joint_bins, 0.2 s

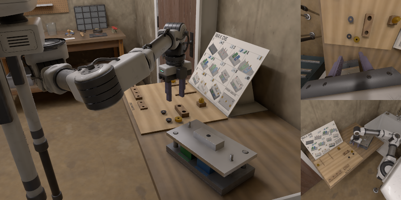R joints 76 98 -77 117 102 -98 -62, 645 -123 142, 0 -1 -100, 97 25 0, 48. Torso joints 614. Base. Camera 305 -868 519, 28 86 -43, 94 -33 -5

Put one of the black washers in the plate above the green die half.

112 129 125 136 129 134 153 111 127 128 128 128
